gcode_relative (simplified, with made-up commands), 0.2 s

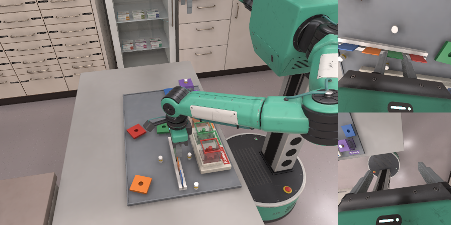R 416 -268 317, 0 0 -100, 0 -100 0, 110. L 593 332 47, 0 0 -100, -3 -100 0, 35. Base. Camera 709 896 716, -12 -74 -66, -98 19 -3

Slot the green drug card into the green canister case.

T2 G91 G1 X-0.2 Y0.4 Z7.1 A0.0 B0.1 C0.0 S29.6
